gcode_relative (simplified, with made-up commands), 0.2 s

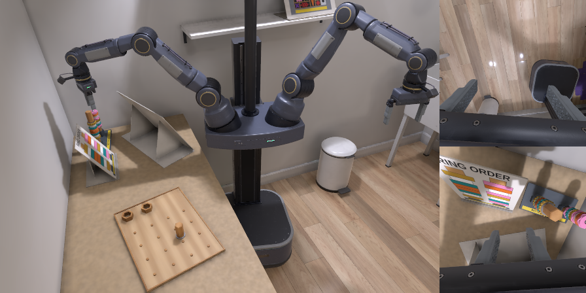R -1 -743 1098, 0 0 -100, -84 -55 0, 41. L 387 497 1120, 0 0 -100, 0 -100 0, 110. Base. Camera 1331 -228 1730, -82 4 -57, 8 100 -5

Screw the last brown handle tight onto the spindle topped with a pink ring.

T1 G91 G1 X36.5 Y27.3 Z-8.9 A-0.1 B0.1 C7.1 S41.3
T2 G91 G1 X0.4 Y0.5 Z-0.4
